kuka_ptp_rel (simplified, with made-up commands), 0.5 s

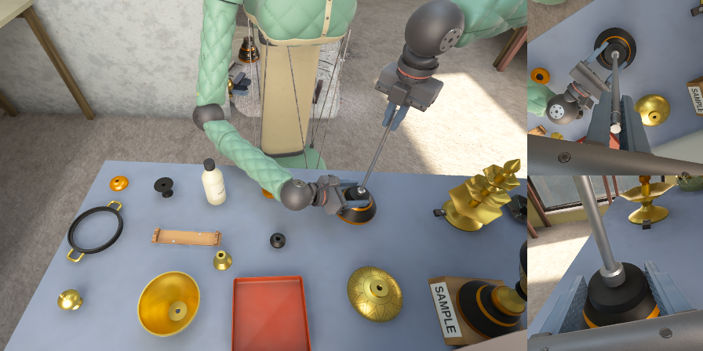R joints 17 17 -31 95 92 -68 108, 673 68 77, -9 96 -25, 100 10 0, 63. L joints 99 38 -100 116 -87 83 -154, 673 72 354, 0 0 -100, 78 62 0, 10. Torso joints 794. Base. Camera 1137 -276 792, -62 7 -78, 12 99 0

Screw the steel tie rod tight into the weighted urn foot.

R: GRIP(53.3)
L: PTP_REL {A1 -0.46, A2 0.06, A3 0.51, A4 -0.08, A5 -0.21, A6 0.39, A7 -11.28}
L: GRIP(0.0)
